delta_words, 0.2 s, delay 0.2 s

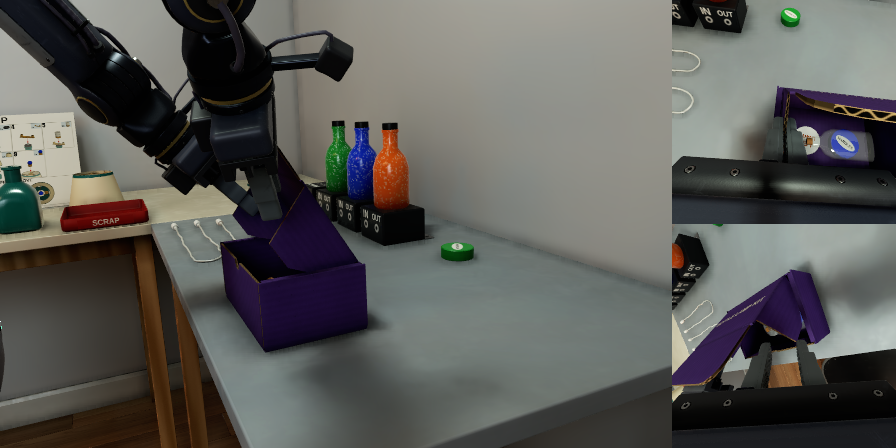R -72 91 538, 9 82 56, 8 55 -83, 28. L -125 136 725, 63 72 28, 42 -1 -91, 2. Base. Camera 266, -1 22 97, 100 4 0

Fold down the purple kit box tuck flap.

R right 6 up 14 near 4 tipaway 14 cw 2 tipleft 24 L right 1 tipaway 0 close 2 B500500500
